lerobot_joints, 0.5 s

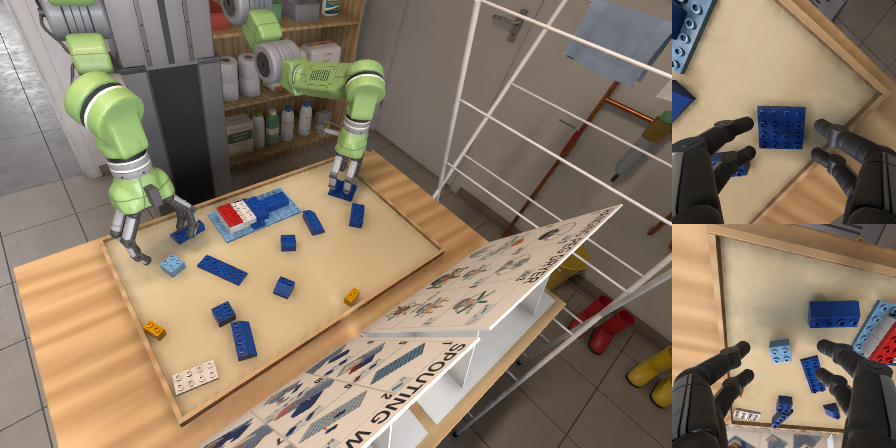R joints 7 -27 55 94 127 144 16, 440 -223 911, 20 5 -98, -22 98 0, 74, tips 19 -45 147, 18 45 146, -18 45 146, -18 -45 147. L joints 4 -29 73 67 124 143 65, 438 224 885, 0 0 -100, -58 82 0, 65, tips 18 40 142, 18 -41 142, -18 -40 142, -18 40 142. Torso joints 722. Base. Camera 933 -294 1448, -48 51 -71, 61 78 15
{"right_j1.pos": 7.0, "right_j2.pos": -27.1, "right_j3.pos": 55.0, "right_j4.pos": 94.1, "right_j5.pos": 127.4, "right_j6.pos": 144.0, "right_j7.pos": 15.5, "right_grip.pos": 58, "right_thumb_x.pos": 18.6, "right_thumb_y.pos": -44.9, "right_thumb_z.pos": 146.7, "right_index_x.pos": 18.4, "right_index_y.pos": 44.9, "right_index_z.pos": 146.5, "right_middle_x.pos": -18.4, "right_middle_y.pos": 45.0, "right_middle_z.pos": 146.4, "right_ring_x.pos": -18.4, "right_ring_y.pos": -44.6, "right_ring_z.pos": 146.9, "left_j1.pos": 4.4, "left_j2.pos": -29.5, "left_j3.pos": 72.8, "left_j4.pos": 67.2, "left_j5.pos": 124.1, "left_j6.pos": 143.0, "left_j7.pos": 64.7, "left_grip.pos": 51, "left_thumb_x.pos": 18.1, "left_thumb_y.pos": 40.1, "left_thumb_z.pos": 142.2, "left_index_x.pos": 18.4, "left_index_y.pos": -40.8, "left_index_z.pos": 142.3, "left_middle_x.pos": -18.4, "left_middle_y.pos": -40.4, "left_middle_z.pos": 142.1, "left_ring_x.pos": -18.4, "left_ring_y.pos": 40.0, "left_ring_z.pos": 142.0, "t1.pos": 721.8, "forward.pos": 0.0, "left.pos": 0.0, "turn_left.pos": 0.0}

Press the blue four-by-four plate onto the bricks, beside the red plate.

{"right_j1.pos": 7.0, "right_j2.pos": -27.1, "right_j3.pos": 55.0, "right_j4.pos": 94.1, "right_j5.pos": 127.4, "right_j6.pos": 144.0, "right_j7.pos": 15.5, "right_grip.pos": 58, "right_thumb_x.pos": 18.6, "right_thumb_y.pos": -45.1, "right_thumb_z.pos": 146.8, "right_index_x.pos": 18.4, "right_index_y.pos": 45.0, "right_index_z.pos": 146.4, "right_middle_x.pos": -18.4, "right_middle_y.pos": 44.3, "right_middle_z.pos": 146.7, "right_ring_x.pos": -18.4, "right_ring_y.pos": -44.9, "right_ring_z.pos": 146.9, "left_j1.pos": 4.2, "left_j2.pos": -27.5, "left_j3.pos": 68.2, "left_j4.pos": 68.0, "left_j5.pos": 126.7, "left_j6.pos": 139.5, "left_j7.pos": 67.4, "left_grip.pos": 52, "left_thumb_x.pos": 18.1, "left_thumb_y.pos": 40.2, "left_thumb_z.pos": 142.6, "left_index_x.pos": 18.4, "left_index_y.pos": -40.9, "left_index_z.pos": 142.3, "left_middle_x.pos": -18.4, "left_middle_y.pos": -40.0, "left_middle_z.pos": 142.5, "left_ring_x.pos": -18.4, "left_ring_y.pos": 40.1, "left_ring_z.pos": 141.9, "t1.pos": 721.7, "forward.pos": 0.1, "left.pos": 0.0, "turn_left.pos": 0.0}
